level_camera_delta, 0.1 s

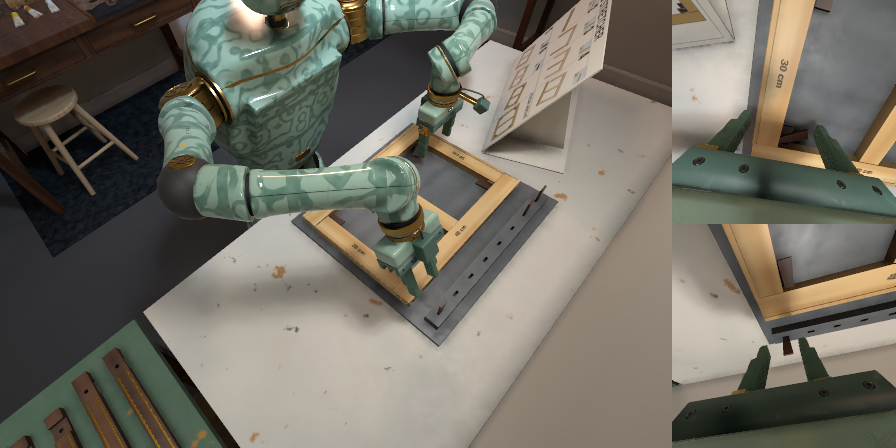R 108 594 282, 30 91 -30, 71 0 71, 40. L 194 640 673, 1 100 -1, -71 0 -71, 87. Base. Camera 688, -6 82 57, 100 7 0

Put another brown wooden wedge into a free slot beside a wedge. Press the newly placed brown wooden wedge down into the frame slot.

R509506490499500499500 L500500500 B500500500
